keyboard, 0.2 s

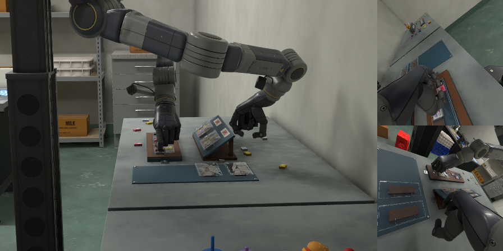R 166 329 1500, 0 100 0, -78 0 62, 17, tips 17 25 106, 17 69 108, 7 44 74, -10 40 66, -21 39 60. L -85 388 1593, -5 100 -1, -13 0 99, 4, tips 18 -32 107, 19 -59 108, 6 -45 65, -10 -42 58, -22 -41 52. Base. Camera 407, 0 19 98, 100 0 0

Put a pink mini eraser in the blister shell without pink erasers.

R> x1 L> thumb 0 4 1 index 0 -4 1
